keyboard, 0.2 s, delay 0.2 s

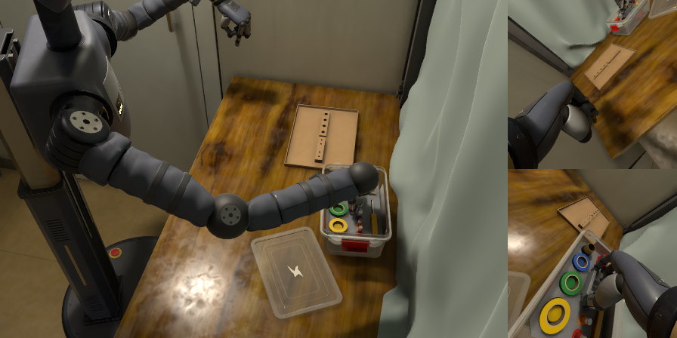R 218 1029 877, 6 100 -2, 11 1 99, 33, tips 14 14 124, 14 79 125, 6 45 62, -10 43 56, -22 42 51. L -85 900 1446, 0 100 0, -90 0 44, 0, tips 21 -44 80, 17 -47 124, 6 -43 75, -10 -40 66, -22 -38 60. Base. Camera 1123, -3 72 70, 100 4 0

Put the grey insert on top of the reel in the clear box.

R> z4 thumb -1 -15 1 index -2 16 1
